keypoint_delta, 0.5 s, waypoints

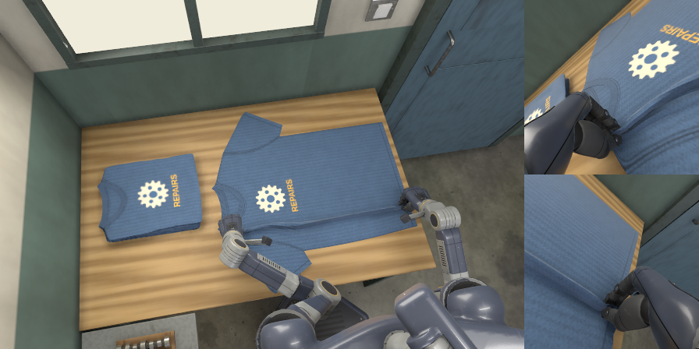R 530 1298 431, 0 100 0, -16 0 99, 0, tips 16 38 125, 22 51 126, 5 50 125, -12 47 122, -27 49 109. L -66 1298 332, 0 100 1, 16 1 -99, 0, tips 15 -36 125, 21 -51 126, 2 -50 125, -12 -47 122, -28 -49 110. Base. Camera 1314, 1 92 39, 100 -2 0

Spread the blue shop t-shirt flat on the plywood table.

R500492503501501500501501500t505539479i497477489m500489494r500500500l500500500 L499493503500499496500500496t505461479i497523488m503510494r500500500l500499500 B500500500
